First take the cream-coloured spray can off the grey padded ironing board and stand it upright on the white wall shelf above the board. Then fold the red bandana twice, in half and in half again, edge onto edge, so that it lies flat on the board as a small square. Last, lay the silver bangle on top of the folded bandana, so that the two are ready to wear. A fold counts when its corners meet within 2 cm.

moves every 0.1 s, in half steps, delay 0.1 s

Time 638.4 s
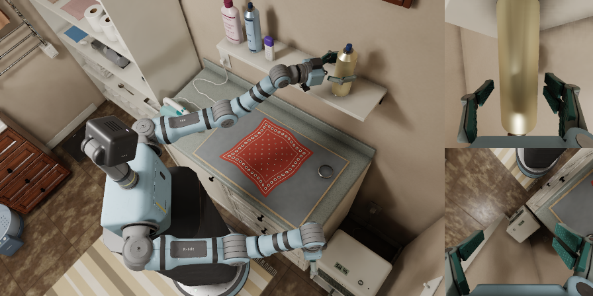C559 R513804309500600500493500600120e455764306 L556726444596520521479500598093e450745422

hold
L471504494497500503500
L440510486496498507500
L415524479491496513500
L405538476489494518500
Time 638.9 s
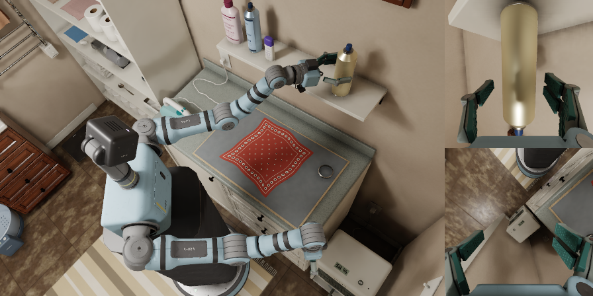C559 R513804310500600500493500600120e455764306 L550726442595523521478501598093e449752422

L401556475484494523500
L406568477483492528500
L413578482484490530500
L420586484482490530500
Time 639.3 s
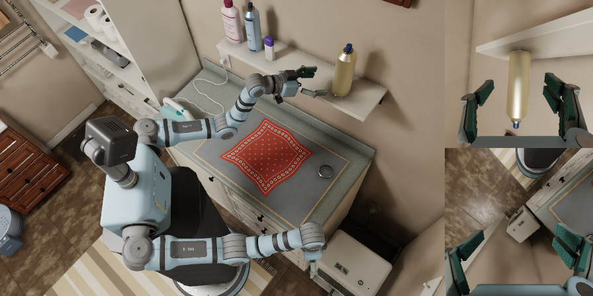C559 R513804309500600500493500600120e455764306 L531735437590537522474507596093e446766421

L427596486482490530500
L436602489484490530497
L446610493484490530500
L455614496486490529500
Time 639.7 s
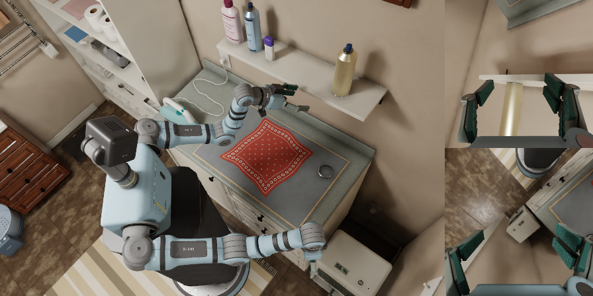C559 R513804309500600500493500600120e455764306 L516753434580555523465512593090e442776420

L462616499486490529500
L467618501488492529500
L471618502489492528500
L472618504489492528497
